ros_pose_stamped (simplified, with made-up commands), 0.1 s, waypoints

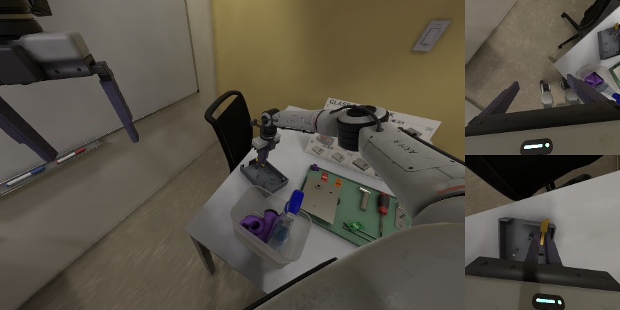R 592 -379 31, 3 0 -100, 18 -98 0, 13. L 465 121 407, 0 0 -100, 0 -100 0, 128. Base. Head -23 43. Camera 146 -32 593, 67 -29 -68, -39 -92 0
right_pose: {position: {x: 0.5923, y: -0.3793, z: 0.0305}, orientation: {x: -0.996, y: -0.089, z: -0.015, w: 0.001}}
right_gripper: {position: 0.0132}
left_pose: {position: {x: 0.4649, y: 0.1210, z: 0.4068}, orientation: {x: 1.000, y: 0.001, z: 0.000, w: 0.000}}
left_gripper: {position: 0.1280}
base: {forward: 0.0000, left: 0.0000, turn_left: 0.000}
head: {pan: -0.401, tilt: 0.750}

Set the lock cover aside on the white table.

right_pose: {position: {x: 0.5921, y: -0.3805, z: 0.0422}, orientation: {x: -0.996, y: -0.090, z: -0.021, w: 0.000}}
left_pose: {position: {x: 0.4648, y: 0.1211, z: 0.4069}, orientation: {x: 1.000, y: 0.001, z: 0.000, w: 0.000}}
base: {forward: -0.0001, left: 0.0000, turn_left: 0.000}
head: {pan: -0.391, tilt: 0.749}
